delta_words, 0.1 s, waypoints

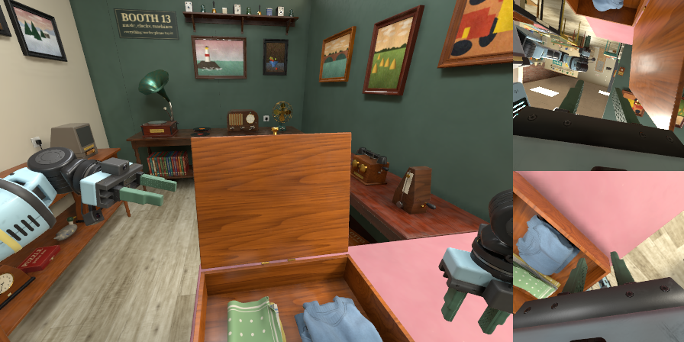R 370 378 244, -1 100 0, 92 1 -39, 42. L -185 196 370, 98 20 -6, 6 3 100, 50. Base. Head -10 22. Camera 580, 0 38 93, 100 0 0

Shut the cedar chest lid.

R right 25 up 1 near 11 cw 3 L left 9 up 11 away 23 tipnear 4 ccw 5 tipright 5 B500500500 E501502
